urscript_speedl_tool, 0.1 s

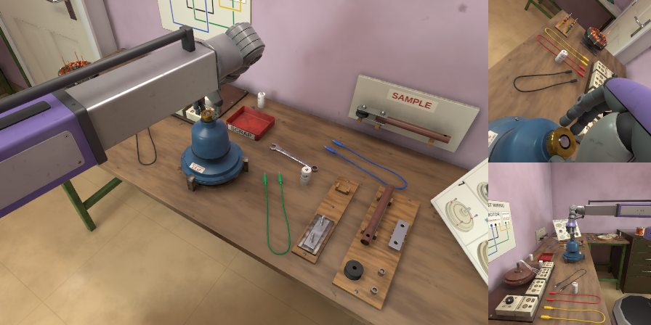R -99 492 683, 1 100 1, -79 0 62, 34, tips 15 23 122, 24 72 123, 6 71 123, -8 29 65, -17 31 57. Camera 696, -1 70 71, 100 1 0

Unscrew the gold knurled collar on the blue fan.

speedl(in_tool([-0.007, 0.004, -0.007, -0.03, 0.03, 2.02]), a=5)
rq_move(147)
set_thumb([0.000, 0.000, 0.000])
set_index([0.000, 0.000, 0.000])
set_middle([0.000, 0.000, 0.000])
set_ring([-0.010, 0.020, 0.045])
set_little([0.000, 0.010, 0.053])
